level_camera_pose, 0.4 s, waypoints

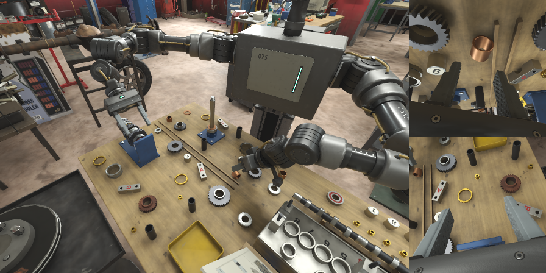R -229 404 501, 51 65 -56, -74 0 -67, 67. L 136 557 452, -41 82 40, -86 -21 -46, 43. Base. Camera 618, 0 67 75, 100 0 0
R443601375551565444426500433067 L534639363459582540414479454043 B500500500

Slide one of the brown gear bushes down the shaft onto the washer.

R443601375551566444426500432067 L532649362459582540414479454037
